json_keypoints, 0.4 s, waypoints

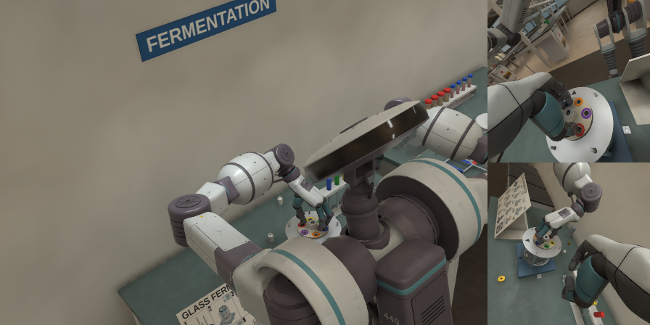R 477 -489 328, 0 0 -100, 67 74 0, 6, tips 24 39 133, 26 77 135, 8 54 93. L 508 -270 220, -2 -1 -100, 93 36 -2, 45, tips 21 -26 153, 34 -92 155, 8 -91 154. Base. Camera -489 624 1378, 70 -46 -55, -61 -79 -12
{"right": {"points": [476.6, -488.8, 448.4, 468.1, -498.4, 328.4, 485.3, -479.3, 328.3], "thumb": [23.7, 39.3, 133.2], "index": [26.4, 76.8, 135.1], "middle": [8.5, 54.1, 92.8]}, "left": {"points": [510.7, -268.2, 339.7, 538.4, -258.1, 218.9, 478.3, -281.5, 220.4], "thumb": [21.0, -26.5, 152.7], "index": [33.7, -92.0, 154.6], "middle": [8.4, -90.9, 154.2]}, "base": [0.0, 0.0, 0.000]}

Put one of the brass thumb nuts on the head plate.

{"right": {"points": [476.7, -488.8, 448.7, 468.1, -498.5, 328.7, 485.5, -479.2, 328.7], "thumb": [23.8, 39.3, 133.2], "index": [25.8, 77.0, 135.6], "middle": [8.4, 54.7, 92.4]}, "left": {"points": [511.7, -269.3, 350.2, 539.4, -259.1, 229.5, 479.5, -282.5, 230.9], "thumb": [21.2, -24.9, 152.6], "index": [33.6, -90.4, 154.9], "middle": [8.8, -90.3, 154.7]}, "base": [0.0, -0.1, 0.000]}
